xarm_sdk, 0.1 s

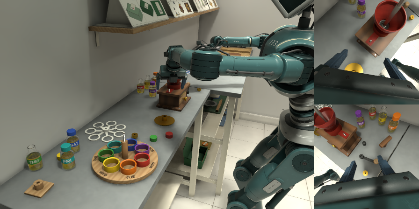R 507 -292 135, 46 46 -76, 71 -71 0, 63. L 531 74 143, 24 -41 -88, -87 -49 -1, 107. Base. Camera 167 1106 547, 35 -84 -42, -92 -39 1
right.set_servo_cartesian([507.4, -291.9, 134.9, -179.9, -40.7, 45.0])
right.set_gripper_position(487)
left.set_servo_cartesian([531.3, 74.0, 143.2, -179.3, -28.5, -61.3])
left.set_gripper_position(831)
base.move(0.0, 0.0, 0.0)

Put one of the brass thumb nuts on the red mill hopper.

right.set_servo_cartesian([507.4, -292.0, 134.9, -180.0, -40.6, 45.0])
left.set_servo_cartesian([535.9, 124.2, 126.8, -179.6, -22.8, -63.9])
left.set_gripper_position(522)
base.move(0.1, 0.1, 0.0)
